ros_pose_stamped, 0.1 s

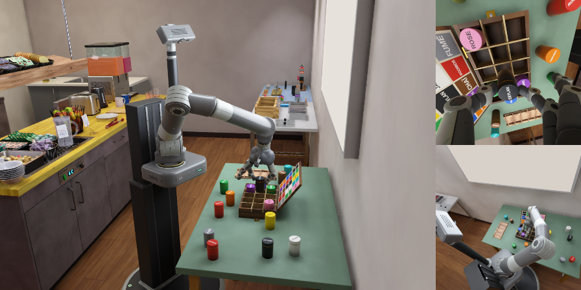R 458 204 142, -19 13 -97, -95 -29 14, 38, tips 0 -32 176, 30 95 176, 0 29 177, -30 94 177. Base. Camera 1391 -1097 864, -64 70 -33, 74 67 -3
pose: {position: {x: 0.4578, y: 0.2040, z: 0.1418}, orientation: {x: 0.795, y: -0.595, z: -0.115, w: 0.005}}
gripper: {position: 0.0380}
thumb: {thumb_x: 0.0000, thumb_y: -0.0324, thumb_z: 0.1757}
index: {index_x: 0.0303, index_y: 0.0947, index_z: 0.1764}
middle: {middle_x: 0.0000, middle_y: 0.0288, middle_z: 0.1772}
ring: {ring_x: -0.0303, ring_y: 0.0942, ring_z: 0.1767}
base: {forward: 0.0000, left: 0.0000, turn_left: 0.000}

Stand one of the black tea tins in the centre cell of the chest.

pose: {position: {x: 0.4584, y: 0.2034, z: 0.1374}, orientation: {x: 0.794, y: -0.597, z: -0.116, w: 0.005}}
gripper: {position: 0.0233}
thumb: {thumb_x: 0.0000, thumb_y: -0.0227, thumb_z: 0.1730}
index: {index_x: 0.0303, index_y: 0.0948, index_z: 0.1756}
middle: {middle_x: 0.0000, middle_y: 0.0158, middle_z: 0.1733}
ring: {ring_x: -0.0303, ring_y: 0.0941, ring_z: 0.1768}
